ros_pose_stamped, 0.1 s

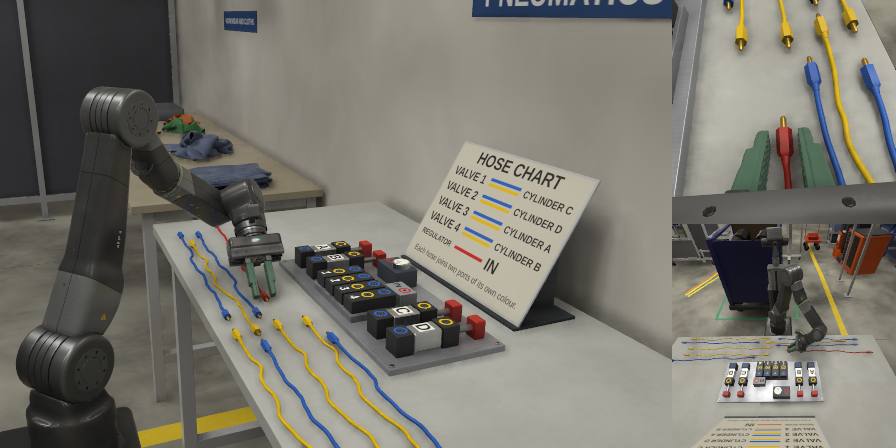R 444 94 16, -4 -72 -70, -100 5 0, 24. Base. Camera 69 -1106 551, 39 87 -30, 92 -40 2
pose: {position: {x: 0.4444, y: 0.0936, z: 0.0155}, orientation: {x: 0.634, y: -0.668, z: 0.269, w: 0.283}}
gripper: {position: 0.0242}
base: {forward: 0.0000, left: 0.0000, turn_left: 0.000}

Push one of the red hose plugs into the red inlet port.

pose: {position: {x: 0.4442, y: 0.0935, z: 0.0131}, orientation: {x: 0.634, y: -0.668, z: 0.268, w: 0.282}}
gripper: {position: 0.0002}
base: {forward: 0.0001, left: 0.0000, turn_left: 0.000}
